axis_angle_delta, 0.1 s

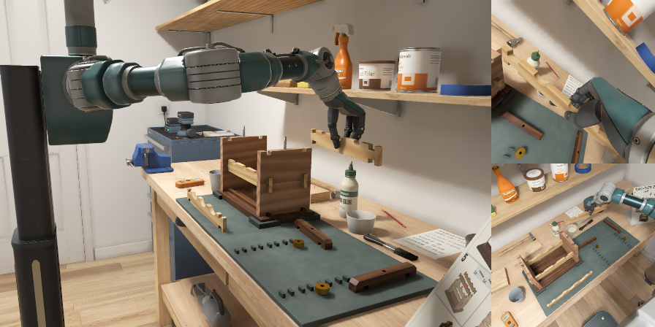R 650 -322 284, 1 1 -100, 100 1 1, 8, tips 16 33 125, 21 56 126, 4 54 125, -12 51 122, -28 52 109. Base. Camera -14 -1171 448, 41 89 -21, 91 -42 1

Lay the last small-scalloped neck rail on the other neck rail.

position: -1.4 4.4 2.6; rotation: 0.04 0.06 1.00 0.8; gripper: 0.0; thumb: 0.0 1.3 -0.4; index: 0.0 -0.7 -0.2; middle: 0.0 -0.2 -0.1; ring: 0.0 -0.2 -0.1; little: 0.0 0.1 0.0
base: 0.0 0.0 0.0
